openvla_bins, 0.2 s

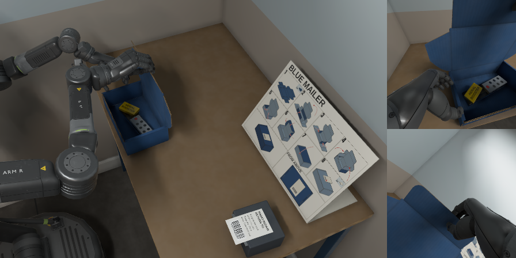R -148 -189 1192, 66 17 73, 54 -79 -30, 0, tips 16 43 122, 20 57 124, 4 56 124, -13 54 122, -28 58 110. L -287 -165 1401, 24 91 35, -87 36 -34, 61, tips 19 -8 124, 21 -84 125, 4 -84 125, -13 -85 121, -27 -88 109. Base. Camera 1941, 0 -62 -78

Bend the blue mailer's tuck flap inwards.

122 132 129 141 149 110 0 128 128 128 128 128 128 128 128 128 128 128 128 128 128 128 128 128 128 128 128 128 158 128 128 128 128 128 128 128 128 128 128 128 128 128 128 128 128 128 128
